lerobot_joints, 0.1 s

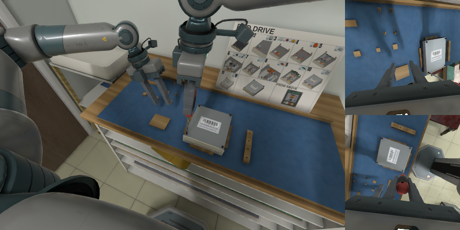R joints 118 3 -94 107 -63 80 3, 416 104 199, -1 -1 -100, -99 -15 1, 33. L joints 93 63 -91 120 -75 71 54, 506 238 79, -1 -40 -92, -2 -92 40, 50. Torso joints 589. Camera 125 32 510, 59 25 -77, 39 -92 0
{"right_j1.pos": 117.9, "right_j2.pos": 3.1, "right_j3.pos": -93.9, "right_j4.pos": 107.5, "right_j5.pos": -63.2, "right_j6.pos": 80.2, "right_j7.pos": 2.6, "right_grip.pos": 26, "left_j1.pos": 93.0, "left_j2.pos": 62.7, "left_j3.pos": -91.5, "left_j4.pos": 120.0, "left_j5.pos": -74.7, "left_j6.pos": 70.9, "left_j7.pos": 53.5, "left_grip.pos": 39, "t1.pos": 589.2}

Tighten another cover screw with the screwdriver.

{"right_j1.pos": 123.3, "right_j2.pos": 2.8, "right_j3.pos": -99.8, "right_j4.pos": 107.9, "right_j5.pos": -59.6, "right_j6.pos": 73.1, "right_j7.pos": 38.4, "right_grip.pos": 18, "left_j1.pos": 93.0, "left_j2.pos": 62.8, "left_j3.pos": -91.4, "left_j4.pos": 119.9, "left_j5.pos": -74.6, "left_j6.pos": 71.0, "left_j7.pos": 53.5, "left_grip.pos": 39, "t1.pos": 588.2}
